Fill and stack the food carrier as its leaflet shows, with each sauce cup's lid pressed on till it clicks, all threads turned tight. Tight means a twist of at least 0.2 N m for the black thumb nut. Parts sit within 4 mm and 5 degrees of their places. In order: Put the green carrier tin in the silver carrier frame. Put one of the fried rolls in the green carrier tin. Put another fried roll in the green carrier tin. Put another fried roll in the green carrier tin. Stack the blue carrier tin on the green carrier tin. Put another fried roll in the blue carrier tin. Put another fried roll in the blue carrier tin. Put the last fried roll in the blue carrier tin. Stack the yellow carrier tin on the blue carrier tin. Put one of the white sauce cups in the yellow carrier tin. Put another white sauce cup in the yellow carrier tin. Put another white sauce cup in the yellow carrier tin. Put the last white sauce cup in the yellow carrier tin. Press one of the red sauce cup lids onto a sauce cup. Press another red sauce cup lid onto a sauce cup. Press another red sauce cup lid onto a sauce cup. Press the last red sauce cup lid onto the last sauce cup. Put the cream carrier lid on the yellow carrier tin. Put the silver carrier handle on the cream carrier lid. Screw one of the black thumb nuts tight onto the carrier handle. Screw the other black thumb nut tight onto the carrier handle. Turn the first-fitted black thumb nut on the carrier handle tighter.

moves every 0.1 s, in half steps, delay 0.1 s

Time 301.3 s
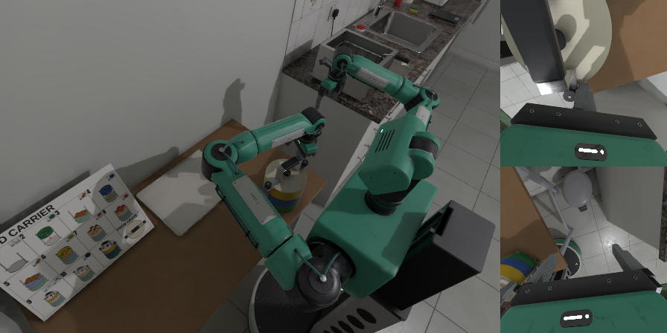C551 R606698508500600500575500566109e691669484 L572717438499600501488499599000e497659382

L501500494500616500500
L500500493498616501500
L499498496498614501500
L500498497498616501500
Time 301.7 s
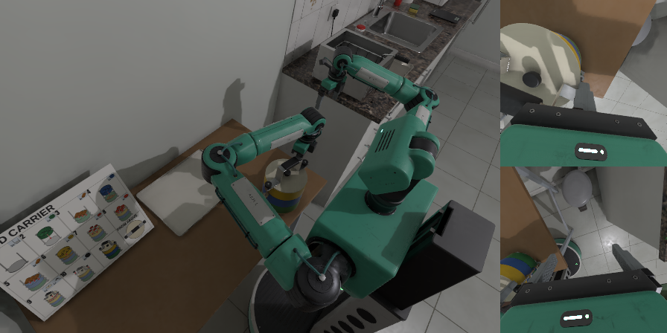C551 R606697507500600500575500566109e691669484 L572717438500600501569499572000e497662382

L500500497498616501500
L500498497500616500500
L501498494500616500500
L500498493498608501500
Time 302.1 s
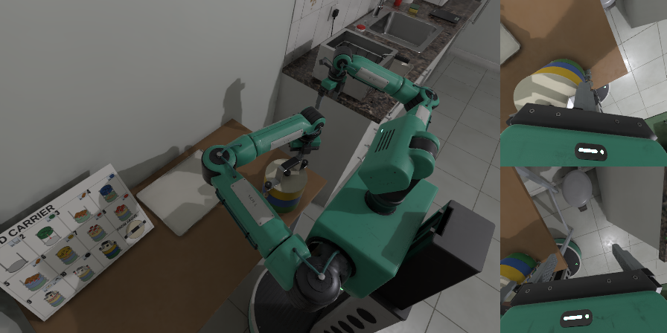C551 R606698508500600500575500566109e691669484 L572717438500600501600500492000e497665382

L500498493498568501500
hold
hold
hold
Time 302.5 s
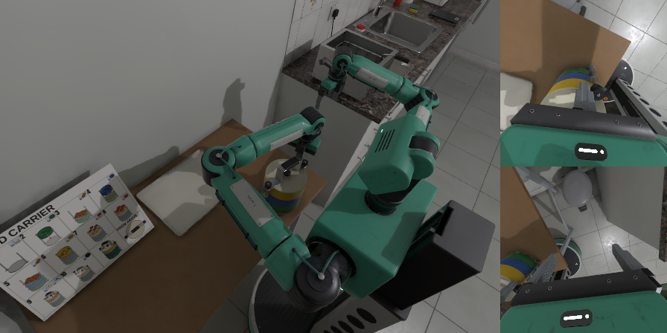C551 R606698508500600500575500566109e691669484 L572717438500600501588500453000e497665382

L501486494
L501470494
L502464496
L500468497
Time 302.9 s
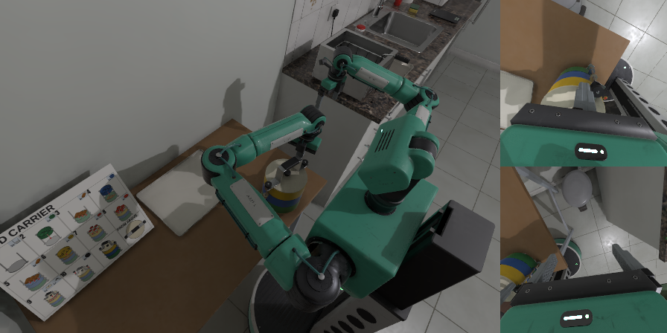C551 R606697508500600500575500566109e691669484 L572713438500600500588500453000e497663382

L500482497
hold
hold
L500466497500496500538
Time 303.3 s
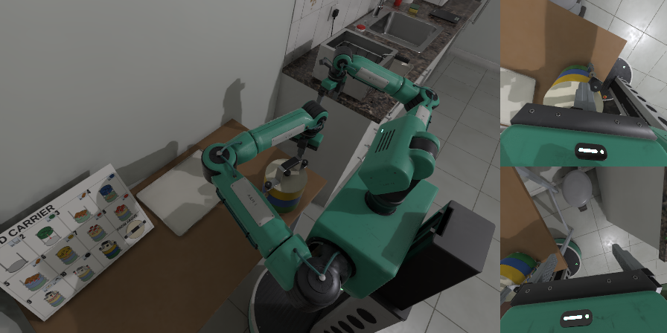C551 R606698508500600500575500566109e691669484 L572710438500600500588500453000e497661382

L500434497500486500500
L504436495500460500500
L505452494500436500500
L504468495500424500500
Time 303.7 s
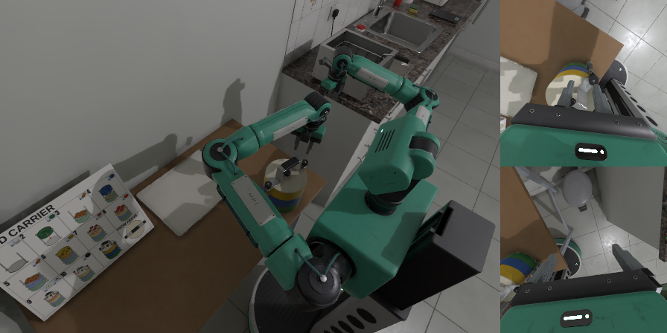C551 R606698508500600500575500566109e691669484 L572699437500600500596500473038e498654382

L504482495503422500500
L504488495503422500500
L502488493500424500500
L502490493499424498500
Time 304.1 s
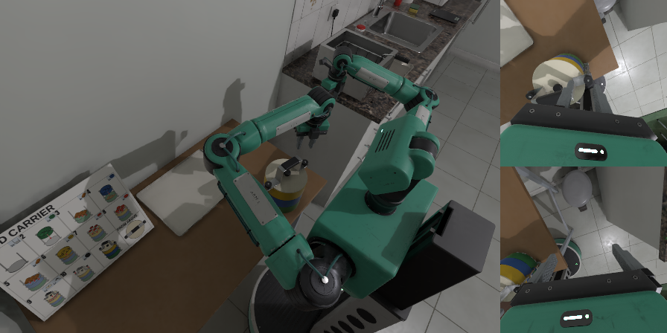C551 R606698508500600500575500566109e691669484 L573695437500600501595500532038e499649381

L504490495502424499500
L504488495502422499500e506470495
L504488495500422500500
L504488495500422500500
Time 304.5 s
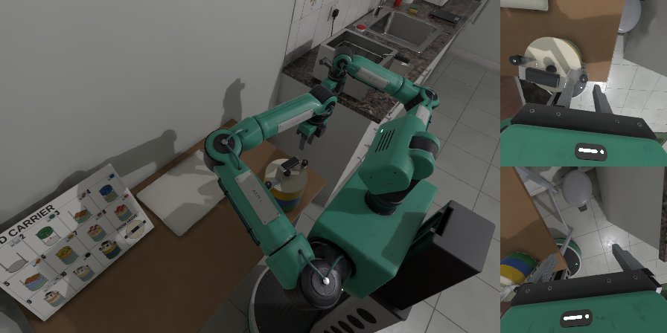C551 R606697508500600500575500566109e691669484 L574693436500600501561500580038e500642380

L505490494502424499500
L502488493502424499500
L502488493500424500500
L504488495500422500500
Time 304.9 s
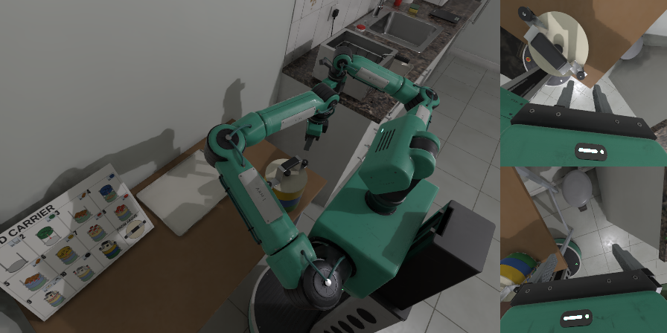C551 R606698508500600500575500566109e691669484 L574690436500600501506499600038e501637378

L505490494500424500500
L504488495500424500500
L504488495502424499500
L504488495502422499500e513464487
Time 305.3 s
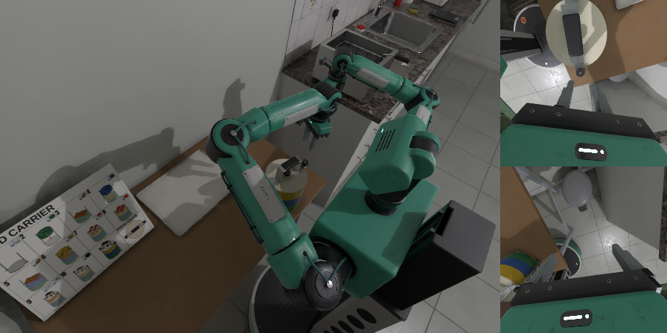C551 R606698508500600500575500566109e691669484 L575688435499600500449500586038e503630376

L504488492500422500500e516464488
L505488494500422500500
L505488494502424499500
L504490495502424499500
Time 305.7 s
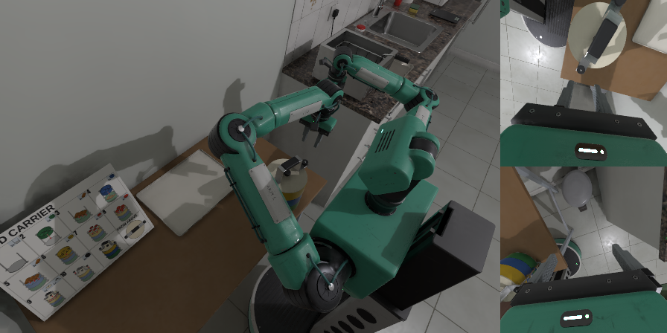C551 R606697508500600500575500566109e691669484 L576686435500600500410500543038e506623373

L502490493500422500500
L504490495500422500500
L505496494500424500500
L505518494500424500500
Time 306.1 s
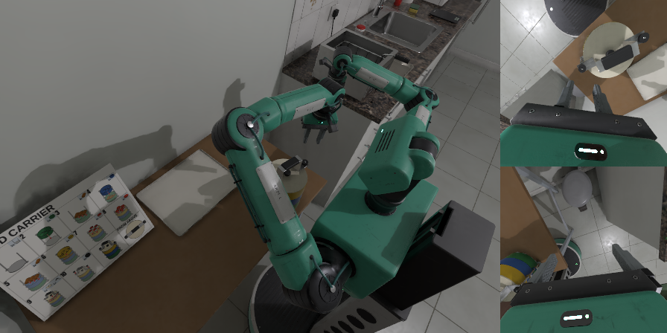C551 R606698508500600500575500566109e691669484 L577684434500600500401500484038e510615370

L504544495503426500500
L500578497503440500500e520498513
L500600497500460500500e517516525
L500592497500478500500
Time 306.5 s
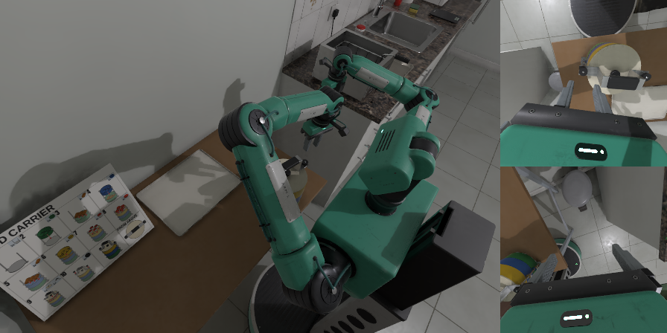C551 R606697508500600500575500566109e691669484 L577698434499600500420500440038e514615373

L499568496
L499534496502498499500
hold
hold
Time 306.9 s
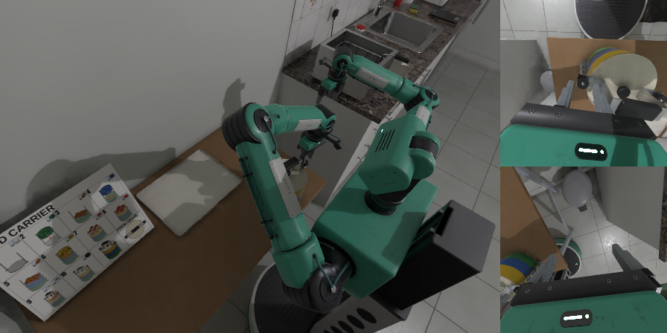C551 R606698508500600500575500566109e691669484 L577710433500600500425500434038e514618375

hold
L502518499
L502534499
L502524499
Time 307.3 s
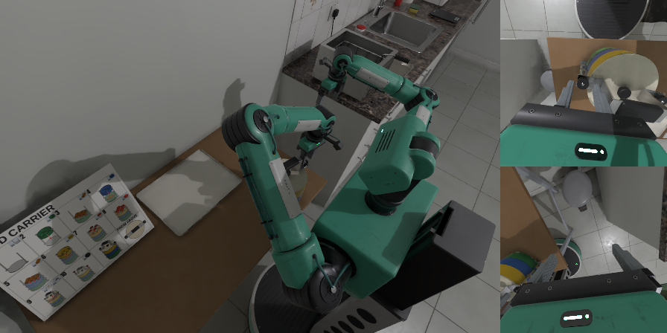C551 R606697508500600500575500566109e691669484 L577713433500600500425500434038e515619377

hold
hold
hold
L499500498498548501462
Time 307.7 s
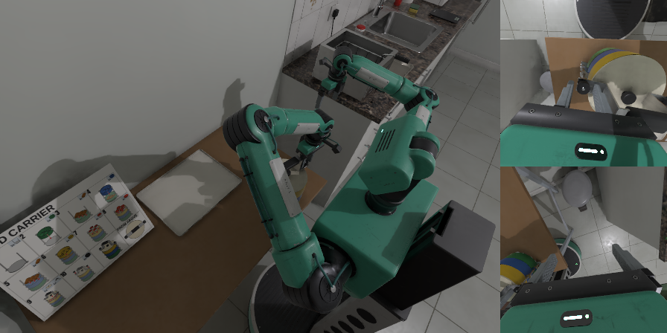C551 R606697508500600500575500566109e691669484 L578715434500600501425500434038e515620377

L499500498498596501500
L500500497500612500500
L499498496500614500500
L499498496500612500500
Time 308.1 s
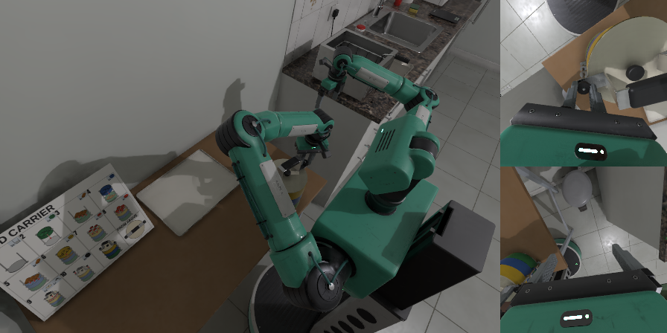C551 R606698508500600500575500566109e691669484 L578715434499600500400499507023e509629379

L499498496500608500500
L499498496500582500500e490526507
L499498496500554500500
L499498496498540501500
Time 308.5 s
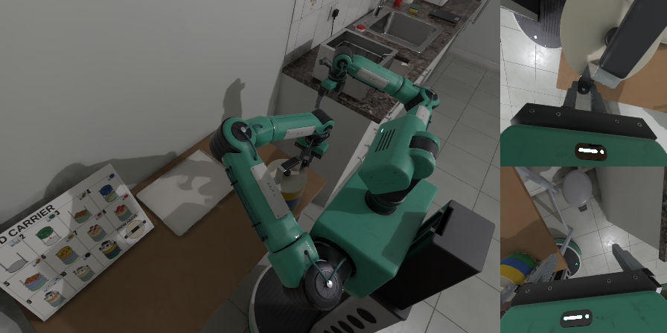C551 R606697508500600500575500566109e691669484 L578715434500600501423499564023e505635380

L499498496498538501500
L499498496500538500500
L499498496500538500500
L499498496500538500500
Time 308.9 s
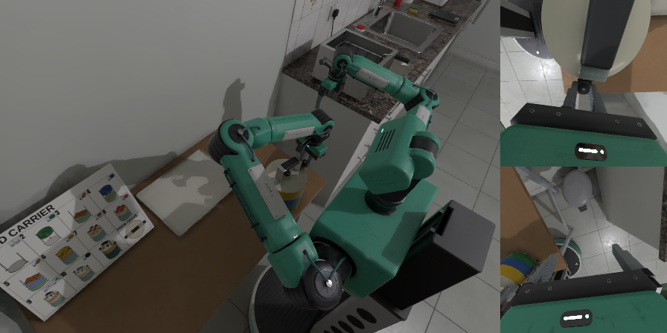C551 R606698508500600500575500566109e691669484 L578715434500600500444499583023e504638381

L499498496500538500500
L499498496498540501500
L499498496498540501500
L499498496500538500500
